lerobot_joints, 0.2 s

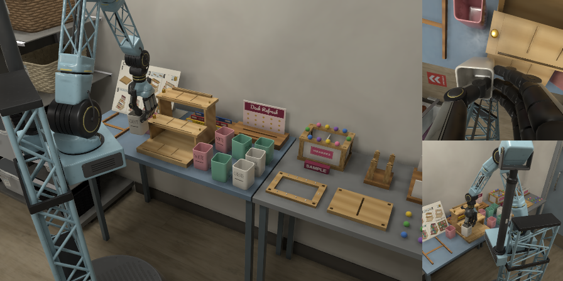R joints -39 21 0 134 5 25 86, 408 295 194, -2 3 -100, 62 -78 -3, 0, tips 0 -13 175, 30 10 177, 0 9 178, -30 8 178. Torso joints 598. Base. Camera -137 -1249 1020, 43 74 -52, 85 -52 -3
{"j1.pos": -39.3, "j2.pos": 21.1, "j3.pos": -0.3, "j4.pos": 133.6, "j5.pos": 4.9, "j6.pos": 25.4, "j7.pos": 86.2, "grip.pos": 0, "thumb_x.pos": 0.0, "thumb_y.pos": -13.0, "thumb_z.pos": 175.3, "index_x.pos": 30.3, "index_y.pos": 9.6, "index_z.pos": 177.5, "middle_x.pos": 0.0, "middle_y.pos": 9.0, "middle_z.pos": 177.5, "ring_x.pos": -30.3, "ring_y.pos": 8.3, "ring_z.pos": 178.1, "t1.pos": 598.2, "forward.pos": 0.0, "left.pos": 0.0, "turn_left.pos": 0.0}

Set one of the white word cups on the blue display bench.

{"j1.pos": -43.6, "j2.pos": 24.1, "j3.pos": 1.5, "j4.pos": 131.8, "j5.pos": 6.1, "j6.pos": 24.0, "j7.pos": 88.9, "grip.pos": 0, "thumb_x.pos": 0.0, "thumb_y.pos": 10.7, "thumb_z.pos": 162.8, "index_x.pos": 30.3, "index_y.pos": -2.4, "index_z.pos": 171.9, "middle_x.pos": 0.0, "middle_y.pos": -2.8, "middle_z.pos": 172.6, "ring_x.pos": -30.3, "ring_y.pos": -5.2, "ring_z.pos": 172.2, "t1.pos": 598.2, "forward.pos": 0.0, "left.pos": 0.0, "turn_left.pos": 0.0}
